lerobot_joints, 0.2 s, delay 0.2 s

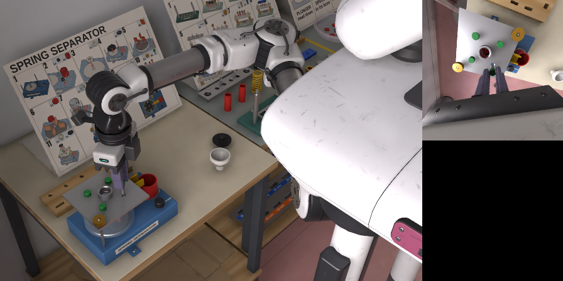R joints 39 99 -84 120 -79 90 51, 624 156 169, 0 0 -100, 50 -86 0, 14. Torso joints 640. Base. Camera -70 582 989, 53 -53 -67, -70 -71 0
{"j1.pos": 39.1, "j2.pos": 99.4, "j3.pos": -83.9, "j4.pos": 120.1, "j5.pos": -78.7, "j6.pos": 90.3, "j7.pos": 51.3, "grip.pos": 13, "t1.pos": 639.8, "forward.pos": 0.0, "left.pos": 0.0, "turn_left.pos": 0.0}

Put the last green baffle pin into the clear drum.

{"j1.pos": 39.0, "j2.pos": 98.2, "j3.pos": -86.1, "j4.pos": 120.6, "j5.pos": -80.9, "j6.pos": 88.9, "j7.pos": 51.6, "grip.pos": 9, "t1.pos": 639.7, "forward.pos": -0.1, "left.pos": 0.1, "turn_left.pos": 0.0}
